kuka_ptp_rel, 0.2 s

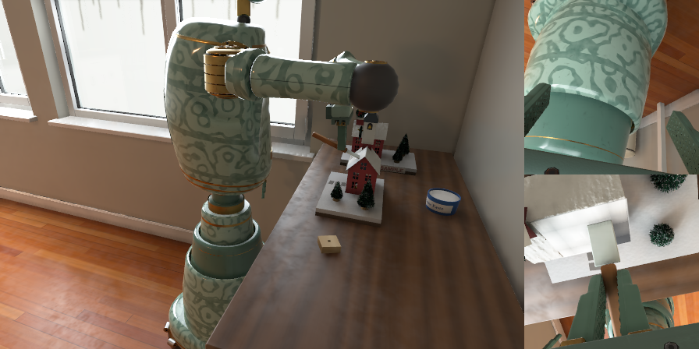R joints 96 28 -91 126 -131 111 77, 357 -76 1003, 8 -2 -100, -25 -97 0, 13. L joints -42 18 14 93 -136 78 -149, 45 292 626, -1 -58 -82, 100 0 -1, 110. Torso joints 339. Base. Camera 203 -1008 1323, -7 91 -41, 100 9 1

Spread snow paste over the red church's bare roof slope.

R: PTP_REL {A1 -0.01, A2 1.16, A3 -0.09, A4 1.04, A5 -0.04, A6 -0.06, A7 -0.10}
R: GRIP(0.3)
L: PTP_REL {A1 0.05, A2 0.04, A3 0.00, A4 -0.10, A5 0.06, A6 0.03, A7 -0.06}
